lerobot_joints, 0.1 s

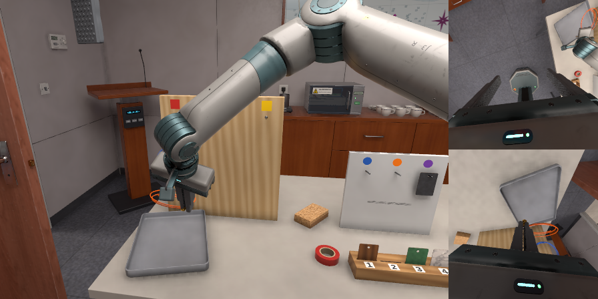R joints -56 143 31 97 82 -66 -34, 683 -468 165, 23 -49 -84, 97 5 23, 4. L joints 141 -8 -125 48 -27 100 -135, 597 -68 546, 0 0 -100, 0 -100 0, 128. Torso joints 687. Camera 381 88 521, 32 -89 -32, -94 -34 -1
{"right_j1.pos": -56.4, "right_j2.pos": 142.7, "right_j3.pos": 31.0, "right_j4.pos": 97.3, "right_j5.pos": 81.8, "right_j6.pos": -65.6, "right_j7.pos": -34.2, "right_grip.pos": 3, "left_j1.pos": 141.0, "left_j2.pos": -8.2, "left_j3.pos": -125.4, "left_j4.pos": 47.6, "left_j5.pos": -27.3, "left_j6.pos": 100.5, "left_j7.pos": -135.3, "left_grip.pos": 100, "t1.pos": 687.0}

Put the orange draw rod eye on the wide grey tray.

{"right_j1.pos": -58.9, "right_j2.pos": 143.6, "right_j3.pos": 31.7, "right_j4.pos": 94.9, "right_j5.pos": 81.3, "right_j6.pos": -66.7, "right_j7.pos": -45.5, "right_grip.pos": 0, "left_j1.pos": 141.0, "left_j2.pos": -8.2, "left_j3.pos": -125.4, "left_j4.pos": 47.5, "left_j5.pos": -27.3, "left_j6.pos": 100.5, "left_j7.pos": -135.3, "left_grip.pos": 100, "t1.pos": 687.0}
